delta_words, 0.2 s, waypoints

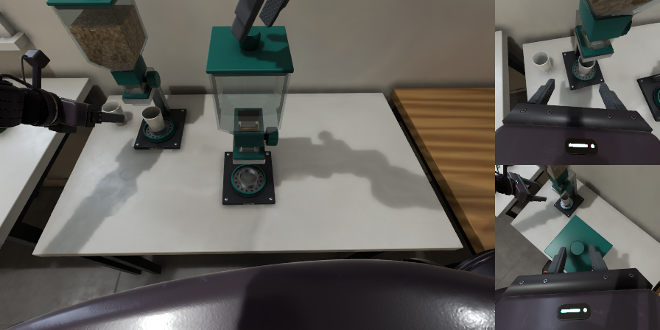R 10 136 304, -35 87 34, 70 0 72, 43. L -362 393 403, 19 74 64, 96 1 -29, 88. Base. Camera 587, 0 84 54, 100 0 0

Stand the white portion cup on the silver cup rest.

R right 2 up 5 near 2 L left 30 down 27 away 16 tipaway 5 ccw 6 tipright 1 close 4 B500500500
